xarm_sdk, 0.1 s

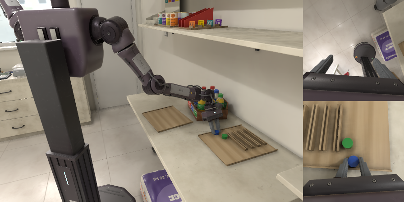R 264 -697 24, -35 -31 -89, -65 76 0, 29. L 432 298 507, 0 0 -100, 0 -100 0, 110. Base. Camera -700 -607 647, 87 26 -42, 27 -96 -4
right.set_servo_cartesian([263.5, -697.0, 23.5, -179.8, -27.7, -139.3])
right.set_gripper_position(221)
left.set_servo_cartesian([432.3, 297.9, 507.0, -180.0, 0.1, 0.0])
left.set_gripper_position(850)
base.move(0.0, 0.0, 0.0)

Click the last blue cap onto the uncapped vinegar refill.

right.set_servo_cartesian([264.8, -696.9, 33.3, -179.8, -27.7, -139.3])
right.set_gripper_position(3)
left.set_servo_cartesian([432.3, 297.8, 507.0, -180.0, 0.1, 0.0])
base.move(0.0, 0.1, 0.0)
